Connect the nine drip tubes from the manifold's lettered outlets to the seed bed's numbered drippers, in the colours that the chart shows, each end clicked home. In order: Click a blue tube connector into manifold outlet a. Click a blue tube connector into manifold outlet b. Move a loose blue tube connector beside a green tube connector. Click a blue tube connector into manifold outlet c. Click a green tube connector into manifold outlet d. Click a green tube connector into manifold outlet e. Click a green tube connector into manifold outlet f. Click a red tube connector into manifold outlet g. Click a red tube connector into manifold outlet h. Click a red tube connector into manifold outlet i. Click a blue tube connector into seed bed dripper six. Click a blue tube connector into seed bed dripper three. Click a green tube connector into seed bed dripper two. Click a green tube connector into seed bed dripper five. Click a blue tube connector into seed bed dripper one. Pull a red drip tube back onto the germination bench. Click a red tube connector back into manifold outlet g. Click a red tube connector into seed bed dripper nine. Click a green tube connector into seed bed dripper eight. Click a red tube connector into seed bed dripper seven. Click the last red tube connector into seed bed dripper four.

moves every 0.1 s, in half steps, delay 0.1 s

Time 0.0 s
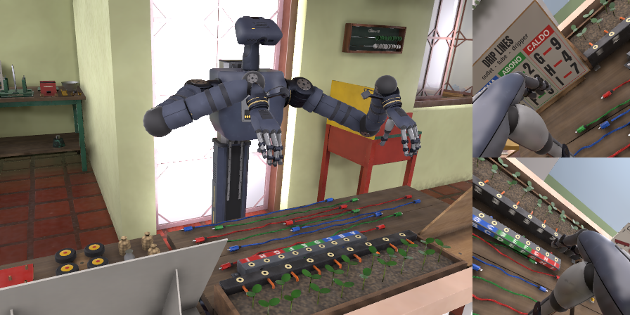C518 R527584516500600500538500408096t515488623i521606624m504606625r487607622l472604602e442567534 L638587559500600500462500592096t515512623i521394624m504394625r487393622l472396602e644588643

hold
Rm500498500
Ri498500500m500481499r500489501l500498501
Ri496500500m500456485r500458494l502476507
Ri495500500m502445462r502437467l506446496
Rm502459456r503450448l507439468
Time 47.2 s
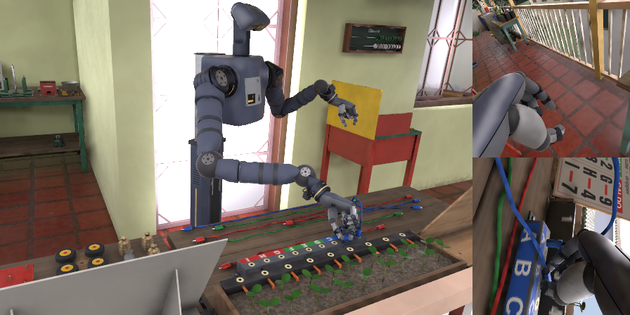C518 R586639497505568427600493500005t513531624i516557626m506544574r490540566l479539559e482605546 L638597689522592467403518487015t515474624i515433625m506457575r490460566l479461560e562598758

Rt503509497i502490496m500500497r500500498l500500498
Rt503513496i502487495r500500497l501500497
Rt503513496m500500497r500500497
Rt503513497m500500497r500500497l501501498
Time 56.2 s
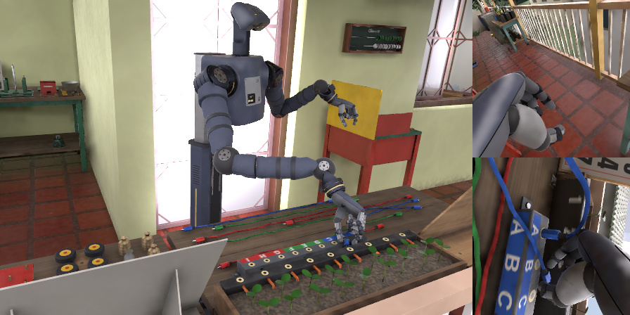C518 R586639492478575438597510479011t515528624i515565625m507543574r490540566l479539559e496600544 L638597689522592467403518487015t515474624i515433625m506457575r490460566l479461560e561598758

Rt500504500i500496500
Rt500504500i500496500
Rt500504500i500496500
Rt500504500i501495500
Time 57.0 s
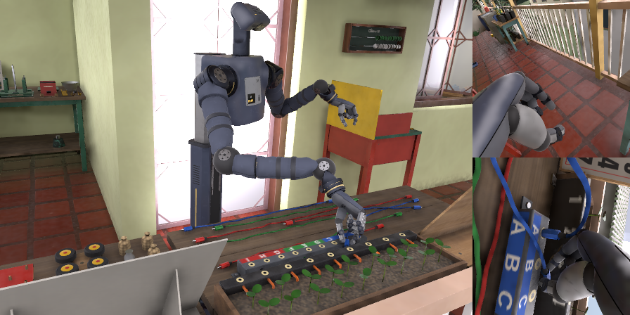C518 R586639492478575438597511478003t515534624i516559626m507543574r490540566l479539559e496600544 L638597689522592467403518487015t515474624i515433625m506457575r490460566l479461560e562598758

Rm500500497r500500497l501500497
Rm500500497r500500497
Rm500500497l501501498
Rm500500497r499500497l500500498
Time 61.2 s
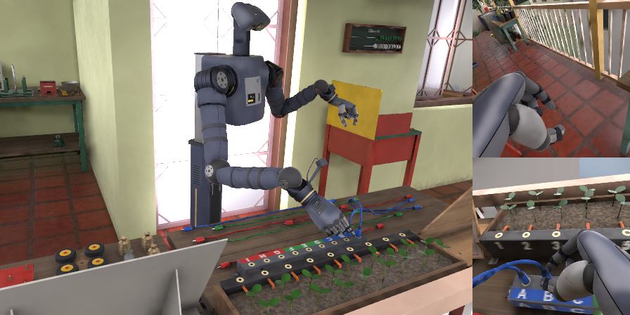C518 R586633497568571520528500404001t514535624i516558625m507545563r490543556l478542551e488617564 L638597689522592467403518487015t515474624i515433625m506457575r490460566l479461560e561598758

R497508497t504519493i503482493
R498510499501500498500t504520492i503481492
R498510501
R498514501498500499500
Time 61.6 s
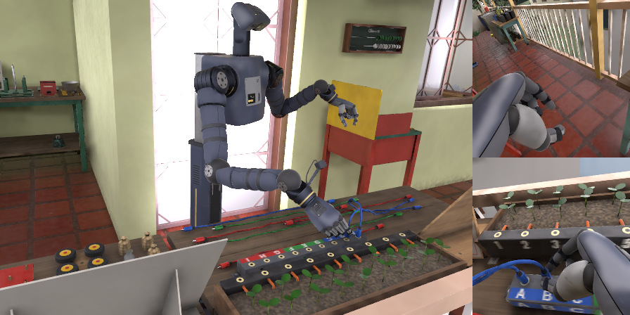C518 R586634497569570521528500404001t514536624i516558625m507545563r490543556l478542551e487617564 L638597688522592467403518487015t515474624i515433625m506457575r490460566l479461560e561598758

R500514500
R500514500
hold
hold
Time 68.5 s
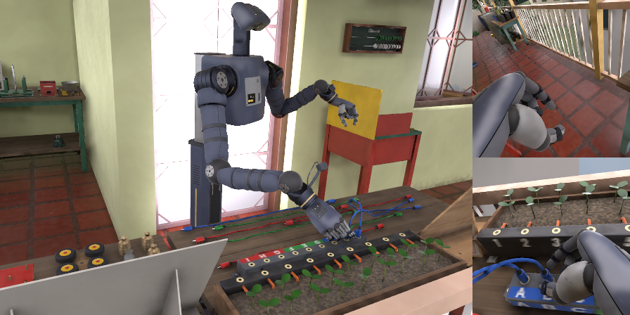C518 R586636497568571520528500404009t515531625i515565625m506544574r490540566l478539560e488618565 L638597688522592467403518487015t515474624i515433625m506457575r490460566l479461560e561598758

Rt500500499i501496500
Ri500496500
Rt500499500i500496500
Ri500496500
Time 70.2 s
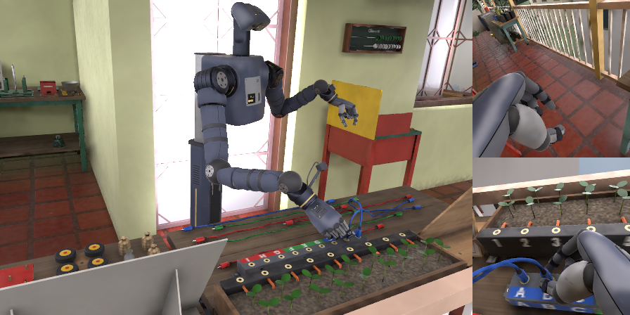C518 R586636497568571520528500404002t515533624i517556625m506544566r490541559l479540553e488618565 L638597689522592467403518487015t515474624i515433625m506457575r490460566l479461560e561598758

R495518503491500498500t503527489i504474487r500501498l500501499
R497524503493500498500m500501498l500501499
R497532503494500500500r500501499l500501499
R495534505494500502500
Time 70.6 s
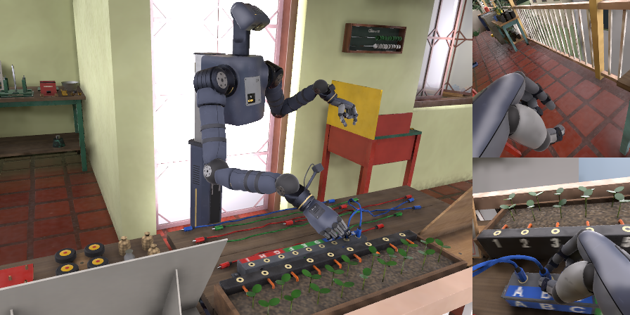C518 R586637497571569514528492404002t517533624i517556625m506545563r490542557l478541551e486619567 L638597689522592467403518487015t515474624i515433625m506457575r490460566l479461560e561598758

R497534505
hold
hold
R499532504
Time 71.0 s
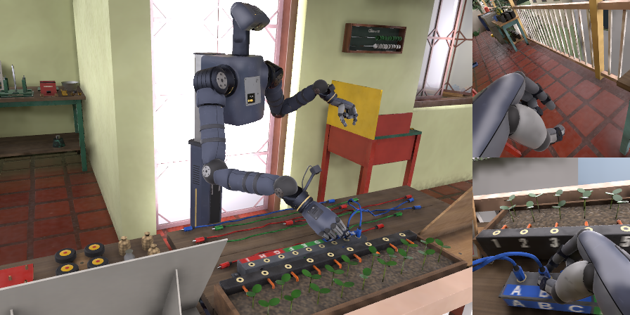C518 R585637497571569512527489404002t520534624i517556625m506545563r490542556l478542551e485619568 L638597689522592467403518487015t515474624i515433625m506457575r490460566l479461560e561598758

R499534504502498506500
hold
hold
R502532506
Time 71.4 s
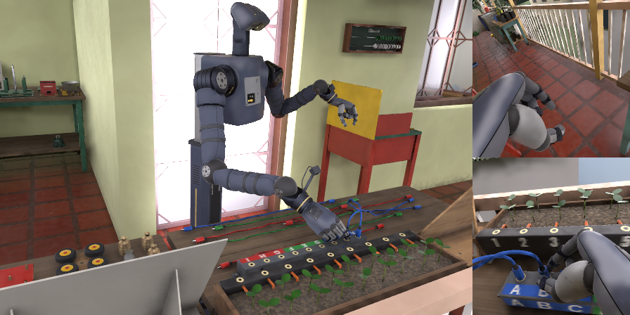C518 R585638497571569512528488405001t521534624i517556625m506545563r490542556l478542551e485619568 L638597689522592467403518487015t515474624i515433625m506457575r490460566l479461560e561598758

hold
hold
hold
R503512503507500504500
R504502501512500507500t498518493i504479491
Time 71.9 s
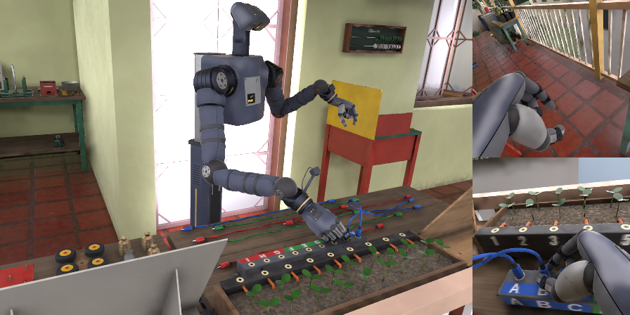C518 R585639497571569512528488405001t521536623i516557625m506545563r490542556l478542551e485620568 L638597689522592467403518487015t515474624i515433625m506457575r490460566l479461560e561598758

R504496501512498505500t499506498i501492498
R504494501507498504500t501500500i500501500
R502494501t501499500i500502500
R502496501502500499500t501498500i500503500
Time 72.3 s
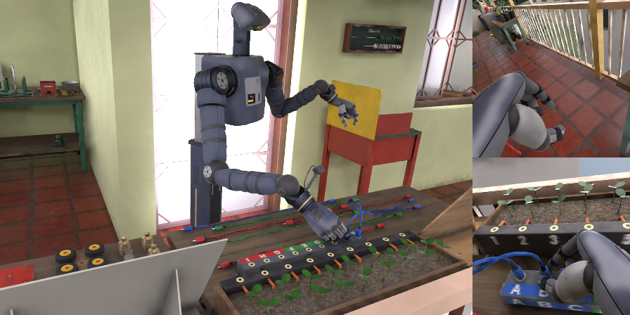C518 R585638497568571517528496404003t520534624i516558626m506545563r490542556l478542551e487618566 L638597688522592467403518487015t515474624i515433625m506457575r490460566l479461560e562598758

Rt501497500i500503500
Rt499492500i500508499m500501503r500499504l500499501
Rt497494500m500498507l501498505
Rt496496501m500497506r500497504l500499504
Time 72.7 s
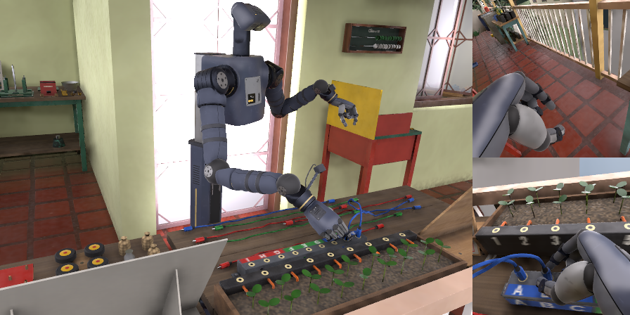C518 R586637497569570518528497404009t520530624i516563626m506546563r490542557l478541551e487618566 L638597689522592467403518487015t515474624i515433625m506457575r490460566l479461560e561598758

Rt496499500i499501500m500499506r500499505l500499503
Rl501498503
Rm500501503r500501503
Rm500500502r500500502l501499502
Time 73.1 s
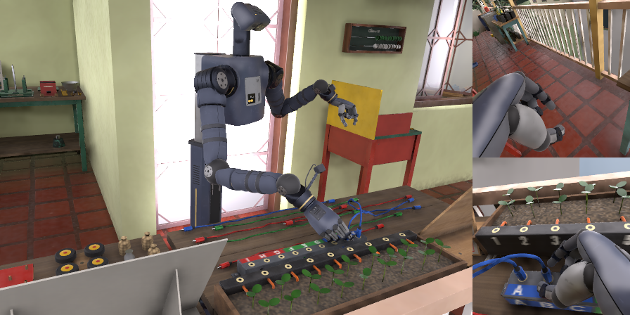C518 R586637497569570518528497404015t516526624i515568625m506544571r490540563l478539556e487618566 L638597689522592467403518487015t515474624i515433625m506457575r490460566l479461560e561598758

Rm500500502l500500501
Rm500500502r500500501
Rl500501501 L501500498
L511500489506506498500
Rl500501501 L520502474509514496500
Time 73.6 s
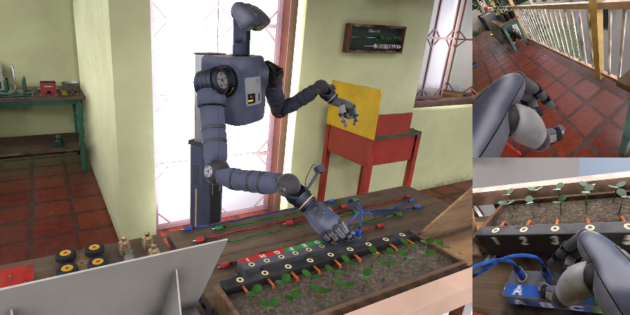C518 R586637497569570518528497404015t516526624i515568625m506544574r491540566l479539559e487618566 L639597688521592468402518487015t515474624i515433625m506457575r490460566l479461560e562598758

L521504447513520493500
L515508424516522492500
L502512406517524493500
L487516396517524493500
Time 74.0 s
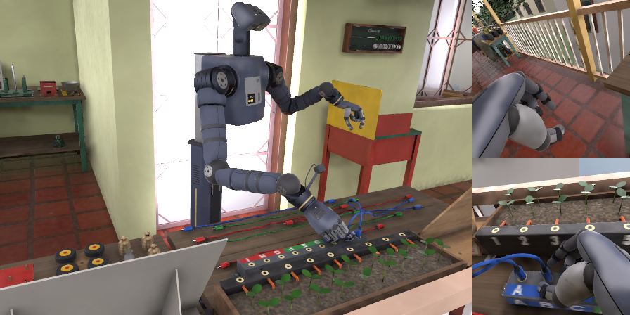C518 R586637497569571518528497404015t516526624i515568625m506544574r491540566l479539559e487618566 L642599675522594475403524505015t515474624i515433625m506457575r490460566l479461560e573592756

L476518393516524492500
L468518395516526492500
L462520396516526492500
L460522397516524492500
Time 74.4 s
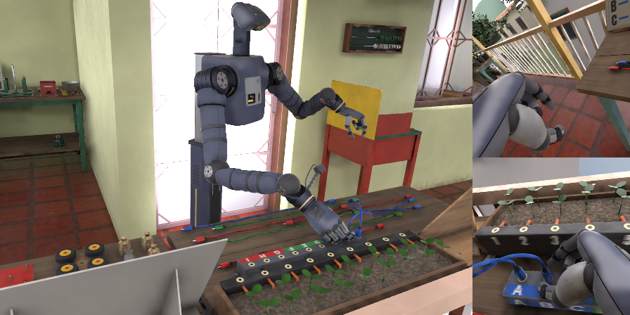C518 R586637497569571518528497404015t516526624i515568625m506544574r491540566l479539559e487618566 L637603652523596484407527526015t515474624i515433625m506457575r490460566l479461560e588595743

L457524400517524493500
L455524400517526493500
L454526403516526492500
L450528406516524492500
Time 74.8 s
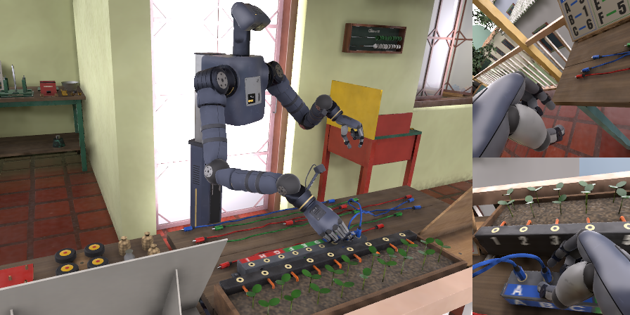C518 R586637497569571518528497404015t516526624i515568625m506544574r491540566l479539559e487618566 L628608630527596492416527547015t515474624i515433625m506457575r490460566l479461560e594603721

L448528406515524494500e507516415
L448530406517524493500e503510418
L449534408516526492500e497508420
L447536411516526492500e492508423
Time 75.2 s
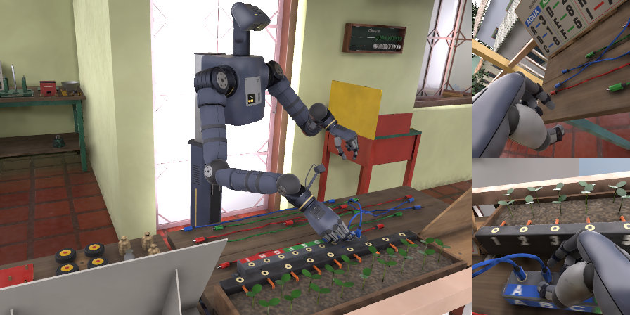C518 R586637497569571518528497404015t516526624i515568625m506544574r491540566l479539559e487618566 L616615610531595499428524565015t515474624i515433625m506457575r490460566l479461560e595607702

L446540413517524493500e488506424
R500498500 L444544415515524494500e483502428
L446550419515524494500
L447554425516526492500
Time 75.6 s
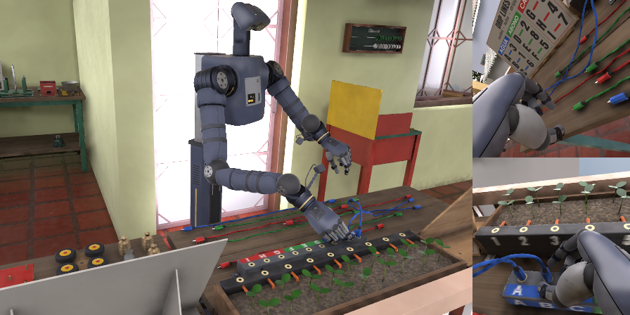C518 R586637497569571518528497404015t516526624i515568625m506544574r491540566l479539559e487618566 L605624591537593505443519580015t515474624i515433625m506457575r490460566l479461560e592608684

L455554440516526492500
L464552458515524494500
L477542477513520494500
L487530491509516496500
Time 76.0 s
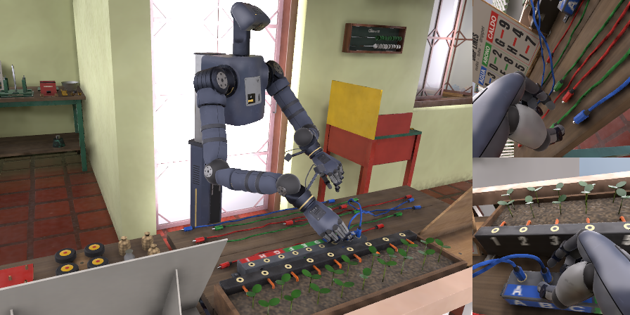C518 R586637497569570518528497404015t516526624i515568625m506544574r491540566l479539559e487618566 L596636579544589510459510591015t515474624i515433625m506457575r490460566l479461560e588608673

L495516495506510498500
hold
L500500500
hold
L501502502498498501500
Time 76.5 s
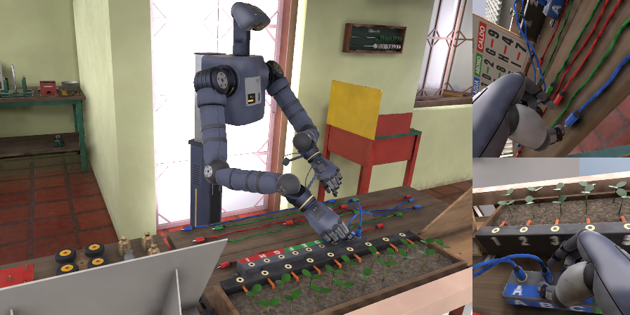C518 R586637497569570518528497404015t516526624i515568625m506544574r491540566l479539559e487618566 L595639578546588511465507593015t515474624i515433625m506457575r490460566l479461560e588608672

L501520502498496501500
L501536502500494500500
L501538502e494506500
L500532500500498500500
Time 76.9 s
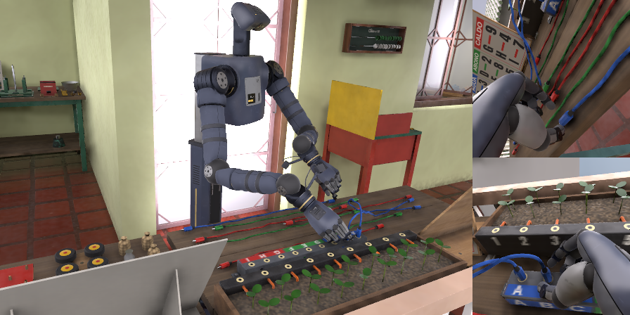C518 R586637497569570518528497404015t516526624i515568625m506544574r491540566l479539559e487618566 L595643578546588511462508592015t515474624i515433625m506457575r490460566l479461560e586609673

L502524501
L500518500
L501514502t502499500
Lt502500500i500504500
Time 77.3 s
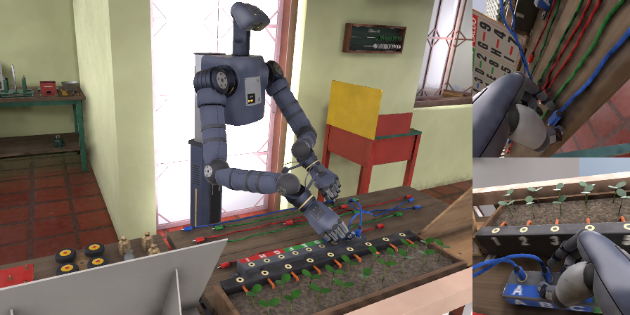C518 R585637497569570518528497404015t516526624i515568625m506544574r491540566l479539559e487618566 L595647578546588511461508592016t513475624i515433625m506457575r490460566l479461560e585610673

L502514501
hold
Li500505500
Lt502500500
Li501506500
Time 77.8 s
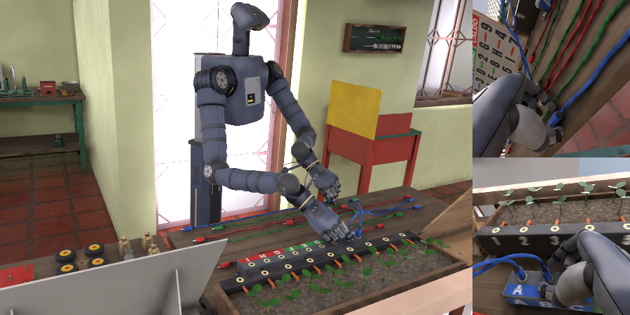C518 R585637497569570518528497404015t516526624i515568625m506544574r491540566l479539559e487618566 L595647578546588511462509592016t513476624i515434626m506457574r490460566l479461560e585610673

Li501507500
Li501507499
Li501509499
Li501510499
Lt502499500
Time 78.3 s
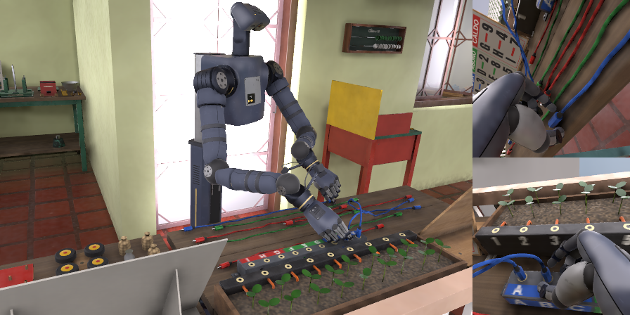C518 R585637497569570518528497404015t516526624i515568625m506544574r491540566l479539559e487618566 L595647577547588510462510592016t513477624i515436627m506457574r490460566l479461560e585610673

Li502512498
Lt502497500i502510497
Lt502492499i502515496m500500498r500500499l500500499
Lt502487498i503519494m500500497r500500497l501500497
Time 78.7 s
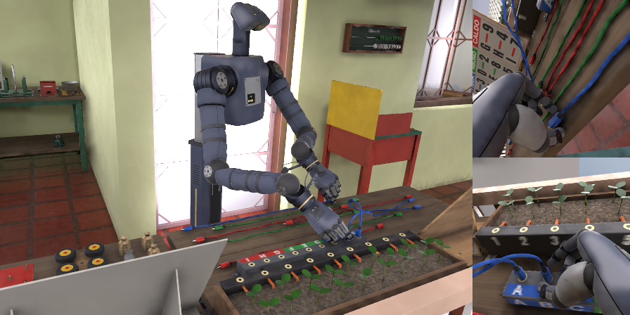C518 R585637497569570518528497404015t516526624i515568625m506544574r491540566l479539559e487618566 L595647577547588510462510592015t513478624i515438627m506457574r490460566l479461560e585610673

Lt503485497i504520493m500500497
Li503517494m500500497r500500497l501499497
Lm500500497r500500497l501499498
Lm500500497l500500498
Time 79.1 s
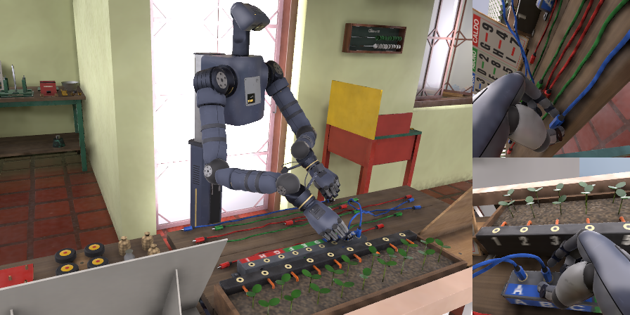C518 R585637497569570518528497404015t516526624i515568625m506544574r491540566l479539559e487618566 L595647578546588510462509592008t514476624i517449624m506457570r490460562l479460556e585610673

Lm500500497r500500497l500500498
hold
L505510505i502510496m500500497r500499497l500499498
L512500505t503486497m500500497l500499498
L529486507502502501500t502484497i502512496m500500497r500499498l500499498
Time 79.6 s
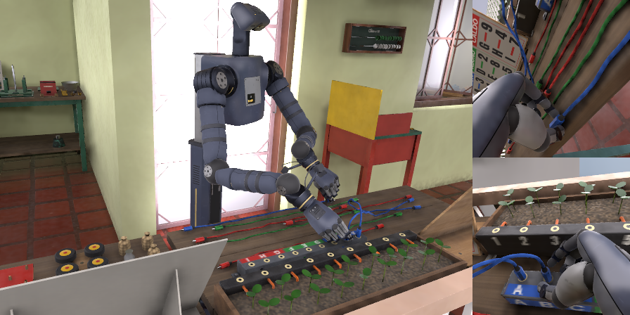C518 R585637497569570518528497404015t516526624i515568625m506544574r491540566l479539559e487618566 L595647578546588511462508592006t515475624i517450624m506456566r490460559l478460553e585610673

L553474511t501484496m500499498r500499498
L571470512500504500500m500499498l500499499
L585478517500504500500t502491498i502509496r500499499
L590486518500504500500t502495499i501506498r499498500e541472530
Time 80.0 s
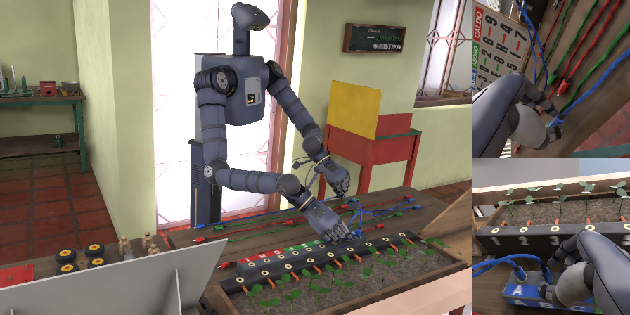C518 R586637497569570518528497404015t516526624i515568625m506544574r491540566l479539559e487618566 L607642580546588511464507593005t514472624i517449625m506455563r490459556l478458551e591607676

L592494519m500500501l501500501e539470529
L590500518500502500500r500500501
L585508517500504500500m500500502
L572514514498504501500i501508497l500501501
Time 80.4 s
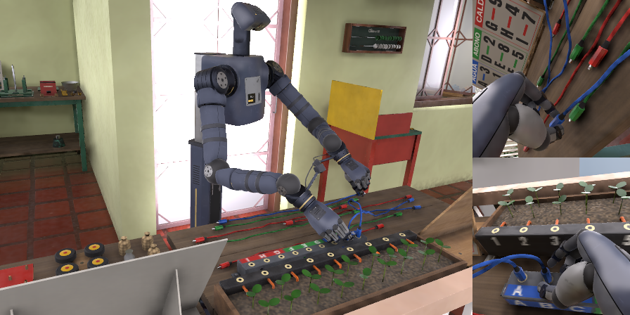C518 R586637497569570518528497404015t516526624i515568625m506544574r491540566l479539559e487618566 L627641584546588510466507594006t514473624i517449625m506455564r490458557l479458552e599601682

L557520512498504501500t501493499
L537522509t501492498i502509496
L519522503t501493499i501506498
L506516500499502498500t500497499i500503499
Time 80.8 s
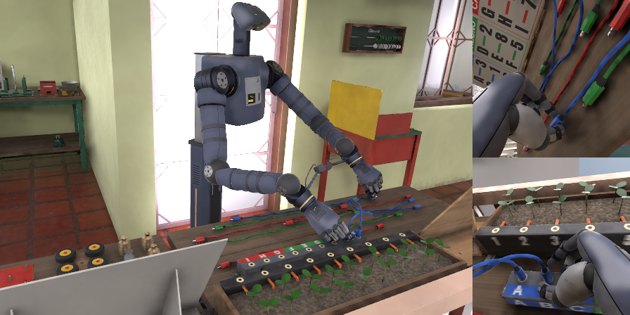C518 R586637497569571518528497404015t516526624i515568625m506544574r491540566l479539559e487618566 L638646586546588509468507594006t514474624i517450625m506455565r490458557l478459553e601599685

L500508500t500499500i499500500
Lt501502500i500499500
Lt501503500i500497500
Lt501505500i500497500
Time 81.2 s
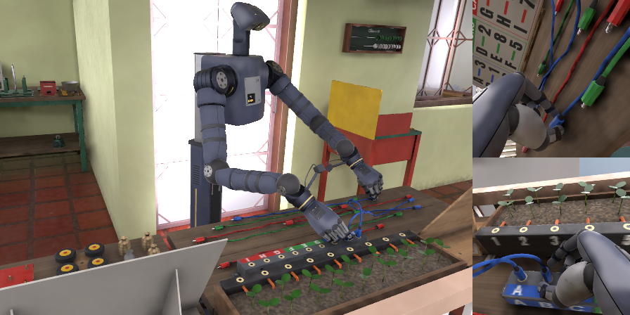C518 R585637497569570518528497404015t516526624i515568625m506544574r491540566l479539559e487618566 L639647586547588508469508595008t513474624i516448625m506455565r490458557l478459553e601599685

Lt502509500i499487499m500500502r500500502l500500502
R500500500 Li498486500l501502503
Lt503508501m500502505r500503504l501502503
Lt503506501r500503504l501501503
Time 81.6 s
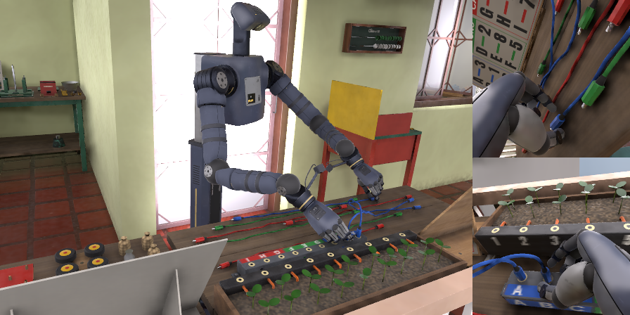C518 R586637497569570518528497404015t516526624i515568625m506544574r491540566l479539559e487618566 L639647586547588508469508595019t513479624i515435625m506456567r490458559l479460555e601599685

Lt504505501m500500503l500501502
L499498502t504505501m500500502r500500502l500500502
L499484502t505505501m500500502r500500502l500500502
L499464502t504503501m500500502
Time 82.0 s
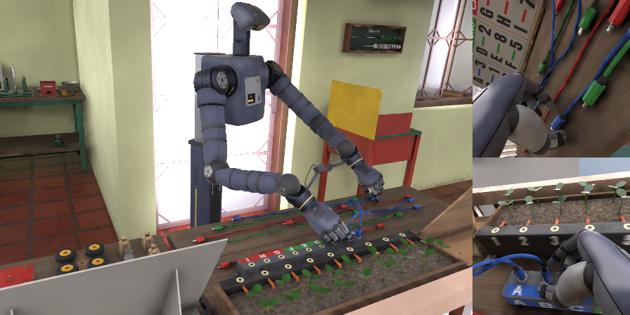C518 R586637497569570518528497404015t516526624i515568625m506544574r491540566l479539559e487618566 L639646586547588508469508595024t516483624i515432625m506457571r490461563l479461558e601599685

L500442500t499496500m500500502r500500502l500500502
L500428500t498492500m500500502r500499501
L500418500t497491499m500499502r500499501e527468499
L500432500t499493499
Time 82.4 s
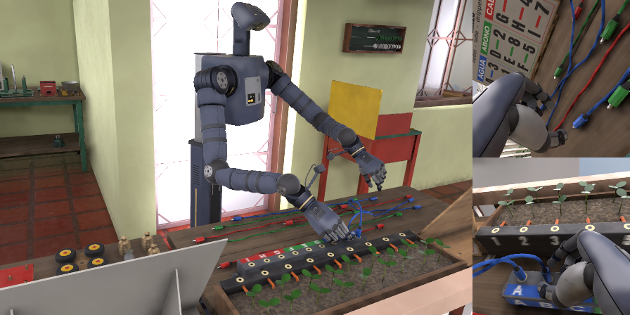C518 R586637497569570518528497404015t516526624i515568625m506544574r491540566l479539559e487618566 L639633586547588508469508595020t516480625i515432625m506457573r490460565l478461560e604596686

L500468500
L500494500t500498500
hold
hold
L500494516495492503500
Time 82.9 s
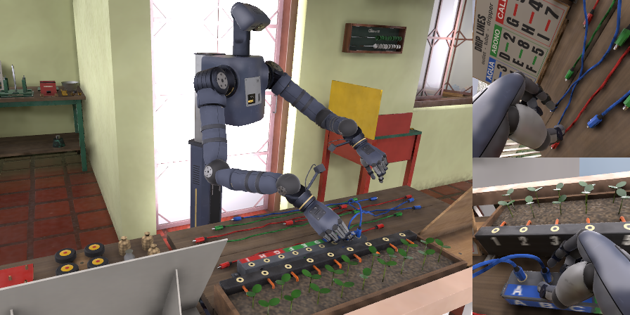C518 R586637497569570518528497404015t516526624i515568625m506544574r491540566l479539559e487619566 L639626586547588508469508595015t515474624i515432625m507456574r490460566l478461560e607592685

L501490535489484505500
L501484558484476508500
L501480574482472509500
L501474589480470509500
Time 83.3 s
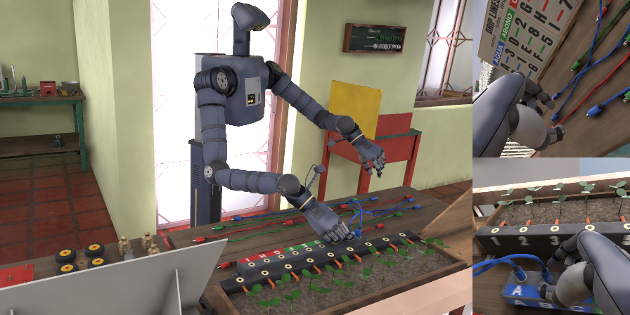C518 R586637497569570518528497404015t516526624i515568625m506544574r491540566l479539559e487619566 L639623595541591506455515588015t515474624i515432625m507456574r490460566l478461560e606594692

L501472599480468509500
L500472603480468509500
L500472603480470511500e485490593
L500472603480470511500e483480593
